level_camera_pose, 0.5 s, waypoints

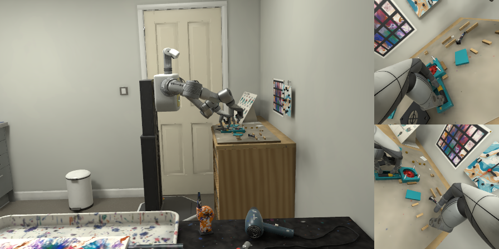R 332 413 2232, 0 100 0, 83 0 55, 7, tips 16 34 134, 17 68 135, 7 47 80, -11 44 71. L 285 497 2474, 0 100 0, -100 0 2, 12, tips 15 -30 134, 17 -69 135, 7 -47 80, -11 -43 71. Base. Camera 1437, -1 18 98, 100 4 0
R583603808500600500583500555007t500500500i500500500m500500500r500500500 L571624868500600500400500502012t500500500i500500500m500500500r500500500 B500500500

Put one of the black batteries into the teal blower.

Rt500501500 L571628868500600500400500502012i499497500m500500501r501500500
